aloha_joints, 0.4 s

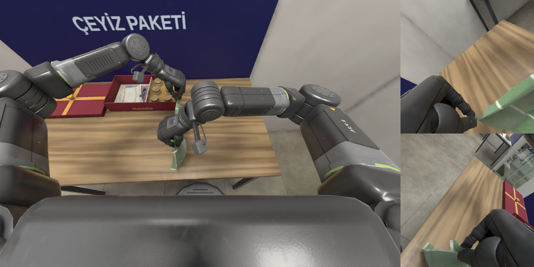R joints 72 19 -80 123 70 -66 11, 260 91 192, 0 0 -100, -2 100 0, 0, tips 15 39 126, 17 52 126, 6 45 62, -10 43 56, -22 42 51. L joints 84 39 -86 88 110 -62 -46, 481 96 192, 0 0 -100, -2 100 0, 0, tips 15 -39 126, 17 -51 126, 7 -45 62, -10 -43 56, -22 -42 51. Torso joints 343. Base. Head 0 60. Camera 65 1 617, 49 0 -87, 0 -100 0
[1.460, 0.683, -1.496, 1.543, 1.920, -1.085, -0.806, 0.00, 0.015, -0.039, 0.126, 0.017, -0.051, 0.126, 0.007, -0.045, 0.062, -0.010, -0.043, 0.056, -0.022, -0.042, 0.051, 1.264, 0.327, -1.403, 2.149, 1.225, -1.145, 0.199, 0.00, 0.015, 0.039, 0.126, 0.017, 0.052, 0.126, 0.006, 0.045, 0.062, -0.010, 0.043, 0.056, -0.022, 0.042, 0.051, 0.343, 0.000, 0.000, 0.000, 0.000, 1.046]

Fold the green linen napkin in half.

[1.410, 0.583, -1.518, 1.508, 1.851, -1.012, -0.759, 0.00, 0.017, -0.063, 0.116, 0.021, -0.030, 0.116, 0.007, -0.045, 0.062, -0.010, -0.043, 0.056, -0.021, -0.041, 0.051, 1.193, 0.478, -1.435, 2.215, 1.197, -1.091, 0.112, 0.00, 0.017, 0.064, 0.116, 0.021, 0.029, 0.115, 0.006, 0.044, 0.063, -0.010, 0.043, 0.056, -0.021, 0.042, 0.051, 0.343, 0.000, 0.000, 0.000, 0.000, 1.046]
